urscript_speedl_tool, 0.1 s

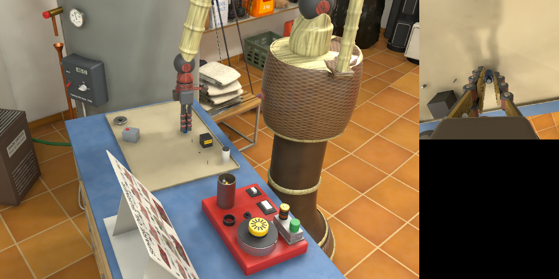R -80 957 1477, 0 100 0, -25 0 97, 15. Base. Camera 997, 1 57 82, 100 -2 0

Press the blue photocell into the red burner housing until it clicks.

speedl(in_tool([-0.006, -0.036, -0.100, 0.00, 0.00, 0.00]), a=5)
rq_move(239)
set_base([0.000, 0.000, 0.00])
